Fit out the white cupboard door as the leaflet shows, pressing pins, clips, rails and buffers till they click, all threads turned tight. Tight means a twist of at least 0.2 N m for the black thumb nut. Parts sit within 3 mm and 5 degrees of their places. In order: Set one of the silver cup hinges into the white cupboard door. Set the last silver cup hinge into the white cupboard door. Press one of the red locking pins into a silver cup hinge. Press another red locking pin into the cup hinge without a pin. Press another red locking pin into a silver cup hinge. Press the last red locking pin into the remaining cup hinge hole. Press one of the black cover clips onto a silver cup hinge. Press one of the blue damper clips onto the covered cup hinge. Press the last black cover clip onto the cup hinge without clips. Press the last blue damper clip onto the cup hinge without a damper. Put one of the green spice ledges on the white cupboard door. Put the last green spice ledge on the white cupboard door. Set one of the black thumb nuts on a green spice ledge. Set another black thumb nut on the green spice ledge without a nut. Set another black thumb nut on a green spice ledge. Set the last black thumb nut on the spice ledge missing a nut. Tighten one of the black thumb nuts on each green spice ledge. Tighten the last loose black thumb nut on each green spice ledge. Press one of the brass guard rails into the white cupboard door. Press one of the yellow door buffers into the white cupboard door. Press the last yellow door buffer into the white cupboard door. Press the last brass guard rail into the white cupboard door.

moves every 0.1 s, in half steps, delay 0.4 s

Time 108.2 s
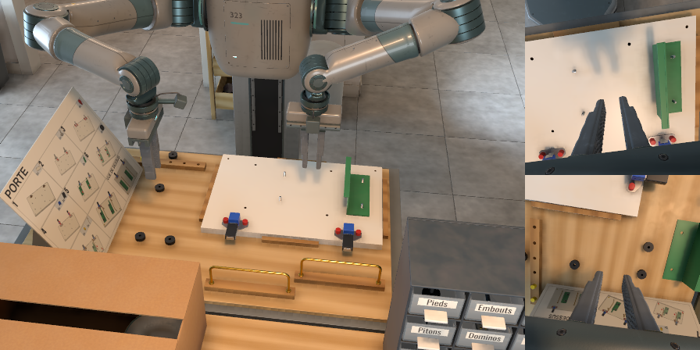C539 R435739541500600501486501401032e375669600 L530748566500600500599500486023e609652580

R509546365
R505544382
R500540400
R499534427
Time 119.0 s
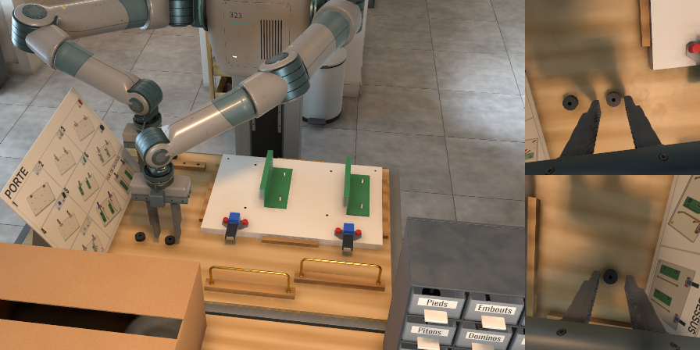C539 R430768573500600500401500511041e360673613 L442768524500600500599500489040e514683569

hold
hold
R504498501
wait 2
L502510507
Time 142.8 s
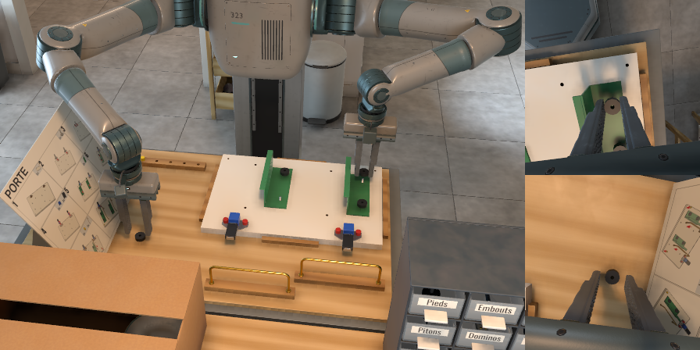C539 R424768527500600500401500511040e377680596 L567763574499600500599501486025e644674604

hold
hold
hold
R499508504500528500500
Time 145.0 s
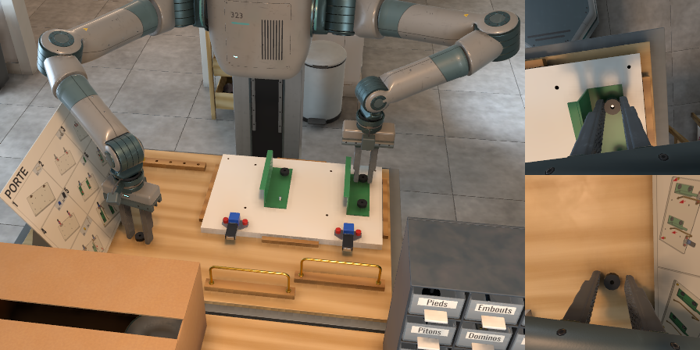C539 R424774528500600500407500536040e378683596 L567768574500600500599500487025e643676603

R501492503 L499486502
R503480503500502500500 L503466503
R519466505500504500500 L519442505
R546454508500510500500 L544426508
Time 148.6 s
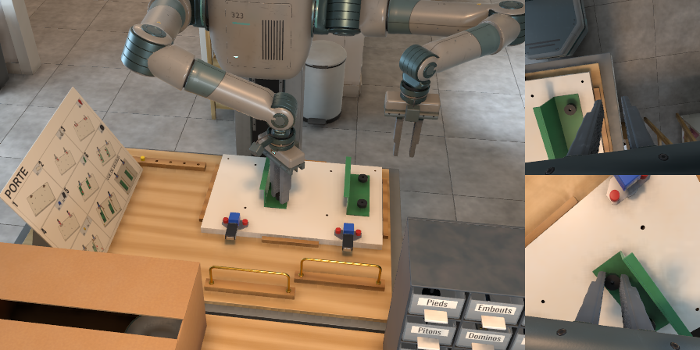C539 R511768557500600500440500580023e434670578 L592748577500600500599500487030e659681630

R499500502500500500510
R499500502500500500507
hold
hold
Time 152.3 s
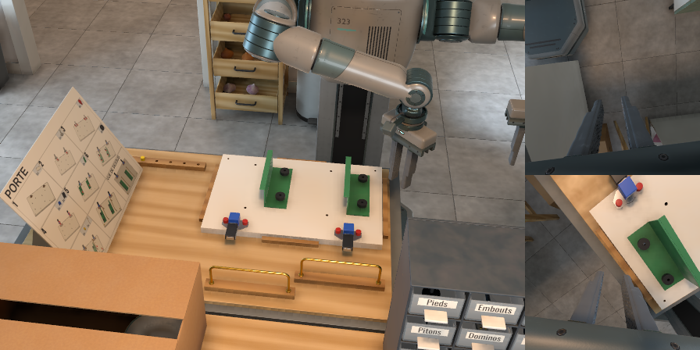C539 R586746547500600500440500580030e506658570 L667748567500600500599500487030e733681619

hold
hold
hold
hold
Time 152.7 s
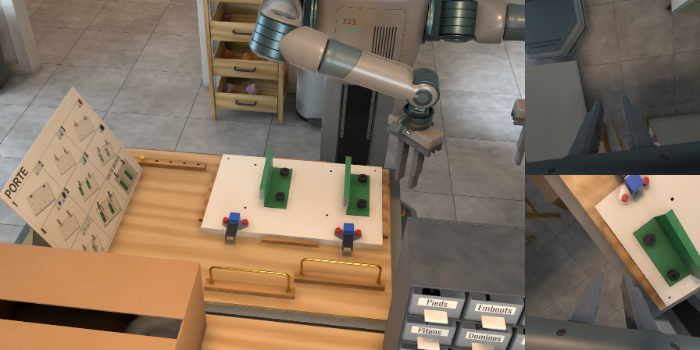C539 R587746547501600500440500580030e507658570 L667748567500600500599500487030e735681619

hold
R488498504500460500500
R477500504500420500500
R461502507500384500500 L499498502
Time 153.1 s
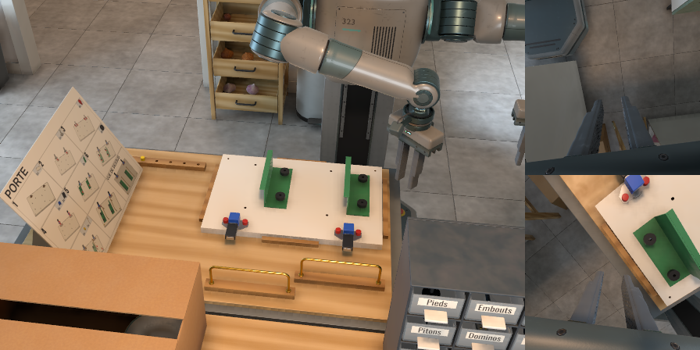C539 R588746547500600500440500580030e508658570 L668748567500600500599500487030e735681620

R445504510500370500500 L496498501500498500500
R434504512501364498500 L477498498500492500500
R425504513500362500500 L452500491500486500500
R419506513501360498500 L414500486500480500500
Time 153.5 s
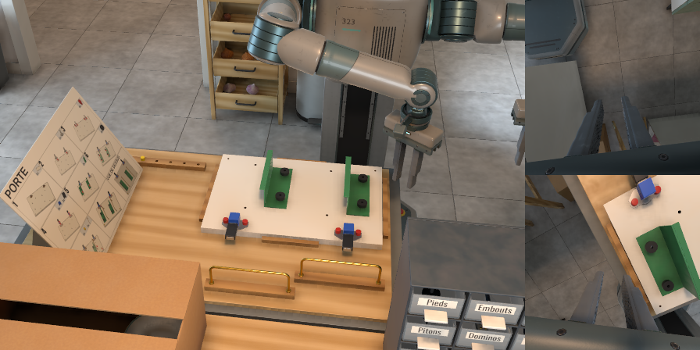C539 R585746547500600501416500555030e504660570 L668748567500600500599500487030e735681619

R415508512500360500500e419528513 L378502479500474500500
R414508513501358498500e417528517 L350504479500472500500e407428358
R412508515500358500500e418526519 L334506482500472500500e385426349
R412508515500358500500e417528523 L328508488500472500500
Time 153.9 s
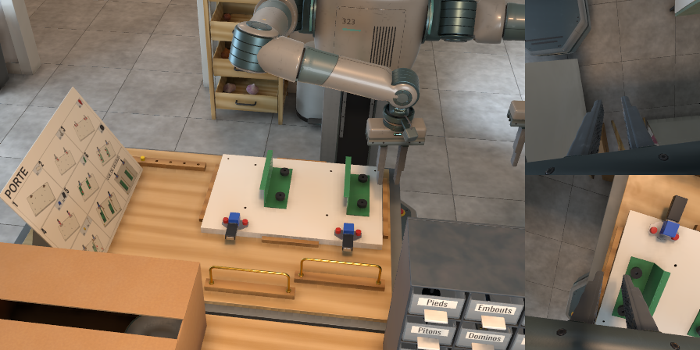C539 R574747549500600501402500481030e492666570 L662748565500600500600500493030e732678613

R412508515500360500500e418530526 L325510496499472502500
R412510515500360500500e417532529 L323510506499472502500
R410510514500360500500e420528533 L325512513499472502500
R411512516500362500500 L328514522499472502500
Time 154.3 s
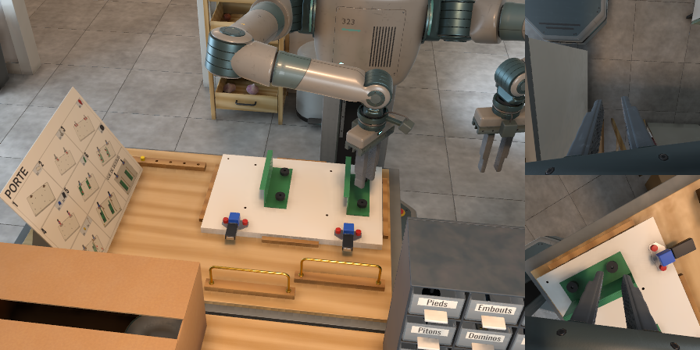C539 R559748550500600500446500416030e478670574 L637749562501600500600499509030e715666589

R412512515500364500500 L330514527499472502500
R414512513500364500500 L334518535499472502500
R416512514500364500500 L339520539499472502500e324496434
R419514513500366500500 L350526543499474502500e332502447
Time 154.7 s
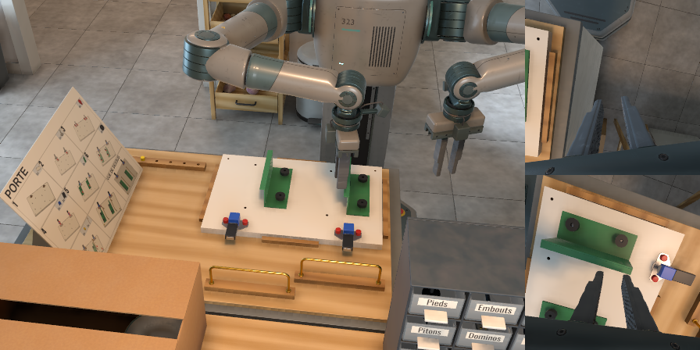C539 R545750552500600500522500402030e464675579 L608752563501600500597499525030e688659569

R421516514499366502500 L367530545499474502500e346508461
R425518513499366502500 L398534540499478502500e380518473
R428520512499366502500e446520542 L435536527499482502500e421522482
R435522510500364500500e451522542 L467530516501488503500
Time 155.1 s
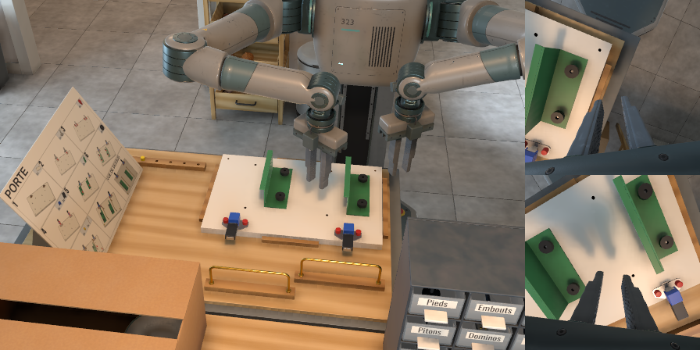C539 R531753554501600500584500445030e452679586 L582755569501600500592499540030e659657557

R441524510500364500500e456520539
R454528509499376502500e468522529
R468532505499400502500e478522520
R483526505499432502500
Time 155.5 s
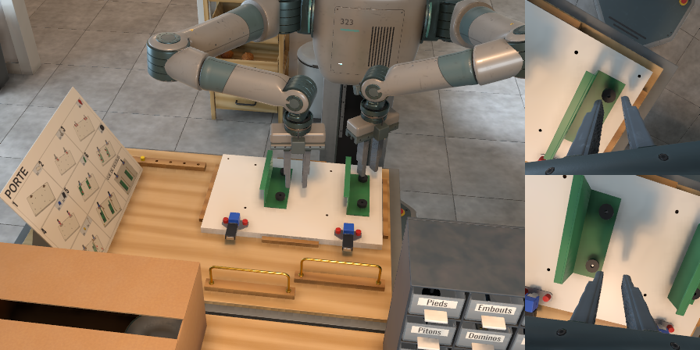C539 R518756556500600500598500518030e442683594 L568761574501600500587499550030e642660554

hold
R499504502500484500500
hold
hold
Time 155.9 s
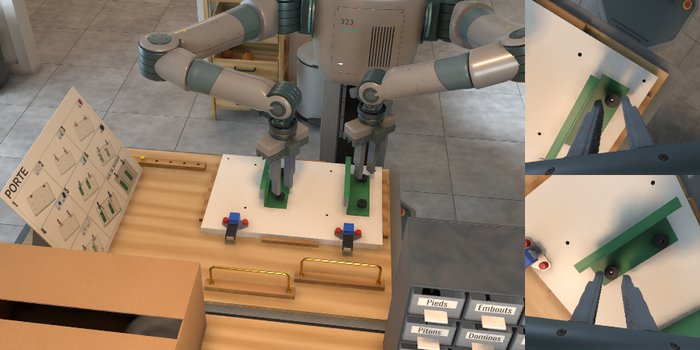C539 R512761557500600500570500571030e438686598 L567762574500600500586500551030e642661553

hold
hold
hold
R504496501
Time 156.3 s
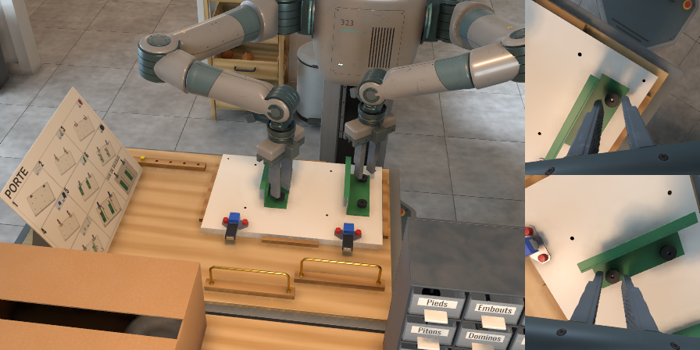C539 R511762557500600500565500576030e438687598 L567762574500600500586500551030e642661553

R506496500 L504500501
hold
R504498501
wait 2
R499510504 L501508504
R499520504 L497518508
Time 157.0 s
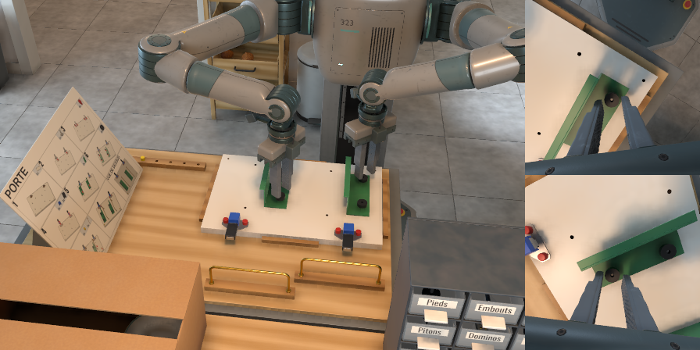C539 R512762557500600500565500576030e438686598 L567762574500600500586500551030e643661553

R499530504 L497528508
R499530504 L498530506
R499522504 L501522503
R501510503
hold
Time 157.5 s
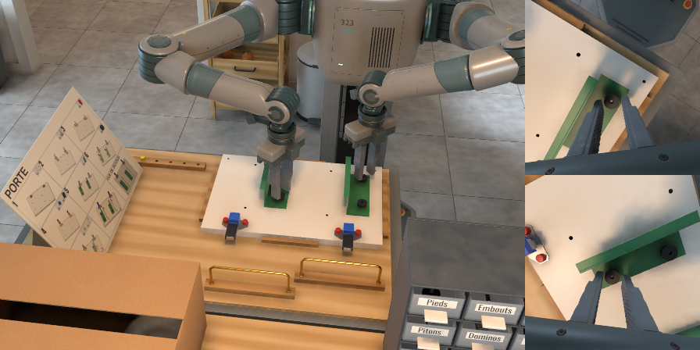C539 R512765557500600500565500576030e438688598 L567765575500600500586500551030e641663553

hold
hold
R502498501500500500470 L501498503500500500470
hold
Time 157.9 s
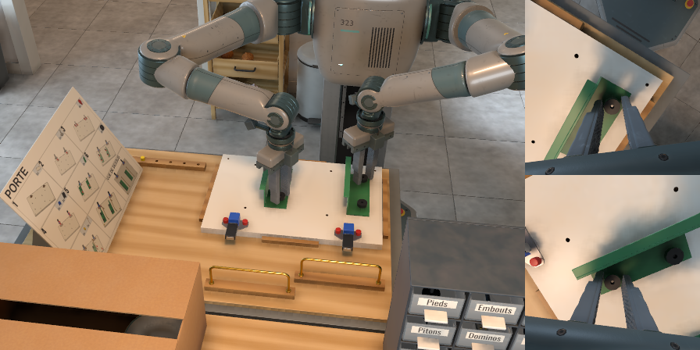C539 R511768558500600500565500576030e437690598 L567767575500600500586500551030e641665552

hold
hold
R501498503500508500500 L501498503500508500500
R502498501499546502500 L501500503500546500500e499504497
R502500501499590502500 L501502503500590500500
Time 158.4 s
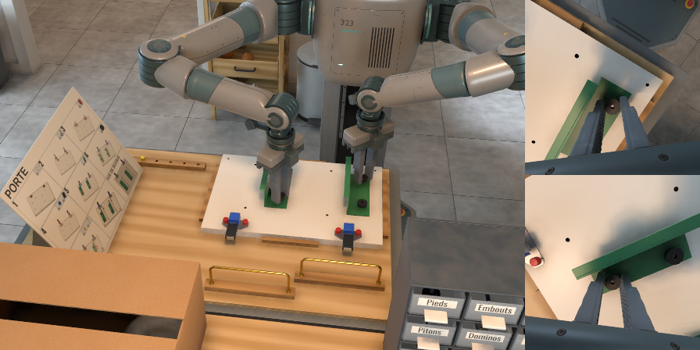C539 R511768557500600500565500576025e438690598 L567767575500600500586500551025e641665552

R502500501499626502500 L501502503500624500500e501506496
R502500501500640500500 L501502503499638502500
R502500501500644500500e503504499 L501502503499644502500e505510498
R501500503500646500500 L501502503499646502500
R501500503499646502500 L501502503499646502500
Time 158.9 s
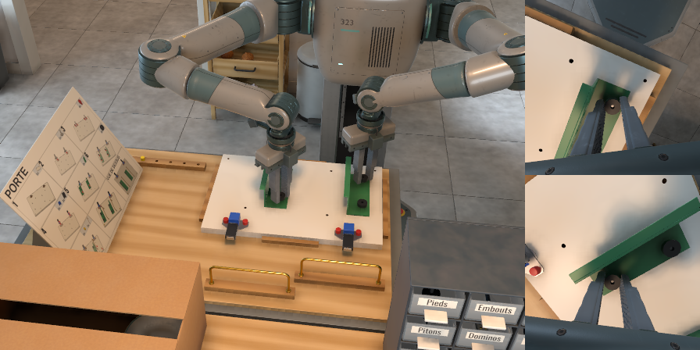C539 R511768557500600500584500554025e438690598 L567767575500600500597500524025e641665552

R501500503500646500500e503504497 L501502503499646502500e505510498
R501500503502646501500 L501502503501646503500
R501500503502646501500 L501502503501646503500
R501500503502646501500 L501502503502646501500e505512498
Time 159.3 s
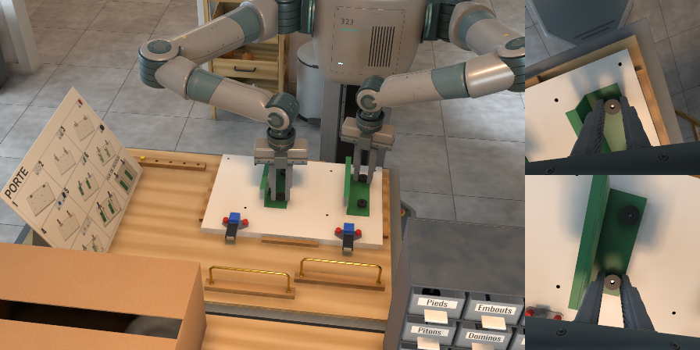C539 R512768558500600500597500475025e438691598 L567768575500600500584500446025e641666552

R501500503502646501500e501504496 L501500503502646501500
R501500503502646501500 L501500503502646501500
R501500503502646501500 L501500503502646501500
R501500503502646501500 L501500503502646501500e505514498
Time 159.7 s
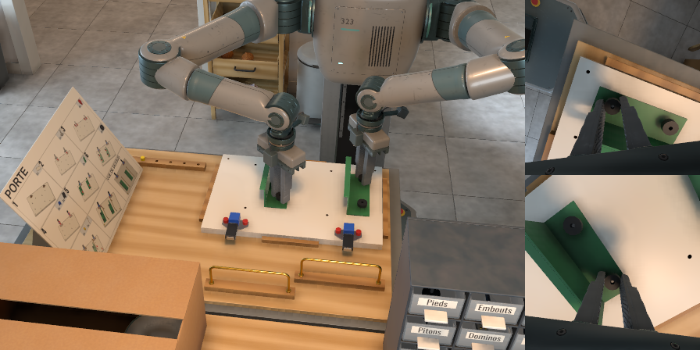C539 R512768557500600500547500412025e438691598 L567768575500600500517500401025e641667551

R501500503502646501500e501504498 L501500503502646501500
R501500503502646501500 L501500503502646501500
R501500503502646501500 L501500503502646501500e503508499
R501500503502646501500 L501500503502646501500
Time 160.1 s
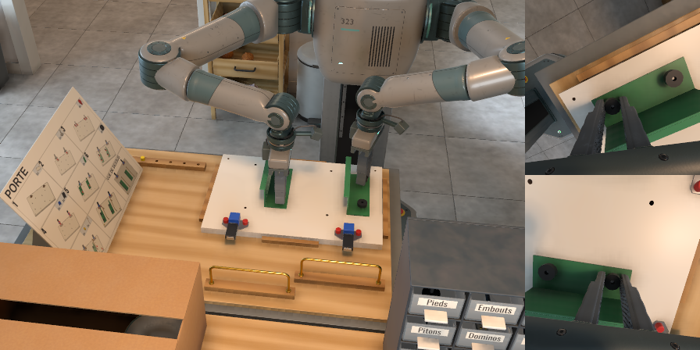C539 R512768557500600500467500406025e437692598 L567768575500600500439500421025e642669551

R501500503500646500500e501502498 L501500503502646501500
R501500503500646500500 L501500503500646500500e501508498
R501500503500646500500 L501500503500646500500
R501500503500646500500 L501500503500646500500e501504498
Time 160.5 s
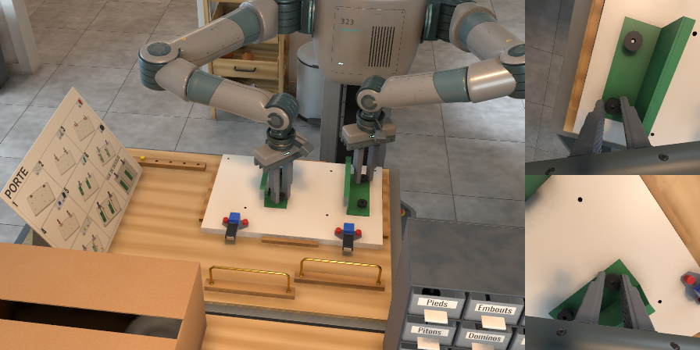C539 R512768557500600500408500460025e437692598 L567768575500600500400500491025e642669551

R501500503500646500500 L501500503500646500500
R501500503500646500500 L501500503500646500500e501508498
R501498503500638500500 L501500503500640500500
R501498503500600500500 L501500503502600501500
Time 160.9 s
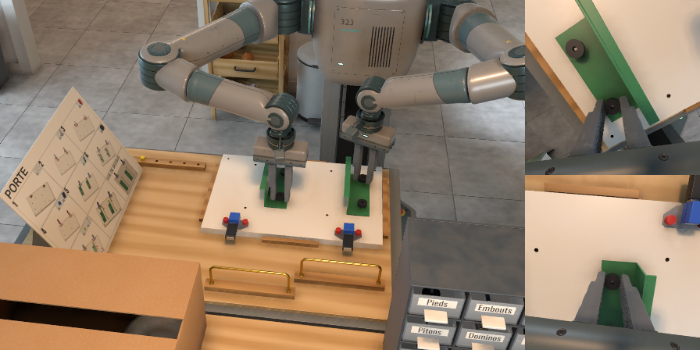C539 R511768557500600500409500541025e437692598 L567768575500600500426500568025e642670551

R503498503500556500500 L501500503502556501500
hold
hold
hold
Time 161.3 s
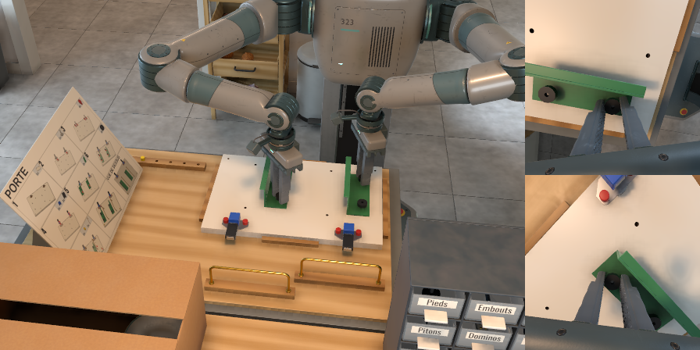C539 R511768557500600500466500594025e437694598 L567768575501600500498500600025e642671551

hold
R501498503500452500510 L501500503500452500510e500496500
R501498503500404500506 L501498503500404500505
R502496501500366500500e500492500 L502496501500368500500e499492502
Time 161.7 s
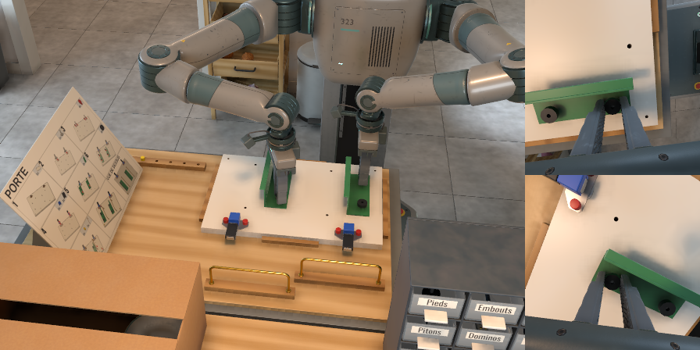C539 R511768557500600500482500598025e437694598 L567768575501600500514500599025e643672551

R502496501500354500500 L504496501500356500500
R502496501500352500500 L504496501500352500500
R502496501498352499500 L501498503500350500500e502496501
R502496501499350497500 L501498503500350500500
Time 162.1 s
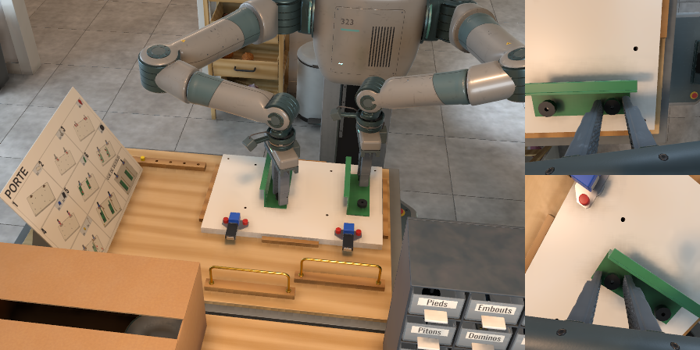C539 R511768558500600500453500588031e437694598 L567768575500600500484500599030e642671551

R501496503501350498500e501494498 L501498503500350500500e499490502
R501498503500350500500 L501498503500350500500
R502498501500350500500 L502498501500350500500
R502500501500350500500e503496497 L502500501500350500500e497498501
